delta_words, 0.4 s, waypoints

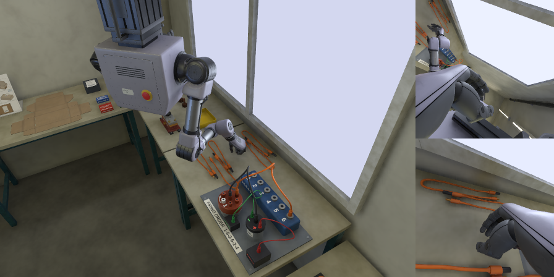R 95 1106 1206, -22 97 13, 98 22 1, 22, tips 15 29 124, 22 65 125, 5 65 125, -11 40 66, -27 38 60. L -217 431 1317, 38 -63 -68, -71 -67 22, 30, tips 15 -25 124, 22 -69 125, 5 -69 125, -11 -40 66, -27 -37 59. Base. Camera 1983, -4 64 77, 100 6 0

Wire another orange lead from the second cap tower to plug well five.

R right 67 up 2 away 75 tipnear 2 ccw 18 tipright 22 open 1t500500500i500500500m500500500r500500500l500500500 L right 0t500500500i500500500m500500500r500500500l500500500 B500500500
